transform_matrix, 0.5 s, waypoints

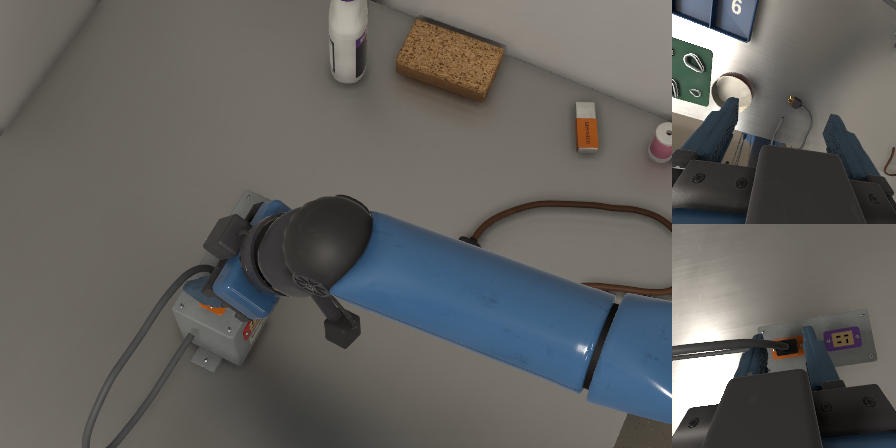R 682 -305 131, 57 -10 -82, -17 -99 0, 40. L 569 -23 249, 0 0 -100, 0 -100 0, 94. Camera 428 58 1095, 15 -41 -90, -95 -30 -2
right matrix: 0.804 -0.171 0.570 0.682 -0.138 -0.985 -0.101 -0.305 0.579 0.003 -0.815 0.131; gripper: 0.040
left matrix: 1.000 0.000 0.000 0.569 0.000 -1.000 0.000 -0.023 0.000 0.000 -1.000 0.249; gripper: 0.094

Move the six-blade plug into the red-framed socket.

right matrix: 0.804 -0.171 0.570 0.682 -0.137 -0.985 -0.101 -0.304 0.579 0.003 -0.815 0.107
